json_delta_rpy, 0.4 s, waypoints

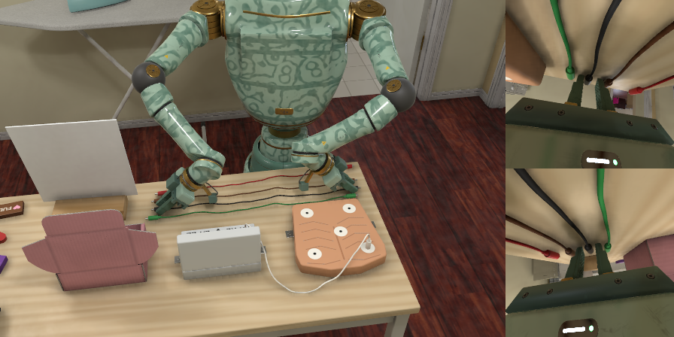R 537 -343 16, 13 -71 -69, 98 20 -1, 22. L 419 210 16, -14 69 -71, -98 -20 0, 22. Base. Camera 1572 27 1080, -75 -7 -66, -8 100 -2

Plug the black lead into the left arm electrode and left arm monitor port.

{"right": {"position": {"x": 0.1, "y": -0.2, "z": -2.6}, "rotation": {"roll": 0.4, "pitch": -0.2, "yaw": 0.0}, "grip": 0.00}, "left": {"position": {"x": 0.5, "y": -0.2, "z": -1.5}, "rotation": {"roll": 0.1, "pitch": -0.1, "yaw": -0.1}, "grip": 0.00}, "base": {"forward": -0.1, "left": 0.1, "turn_left": 0.0}}
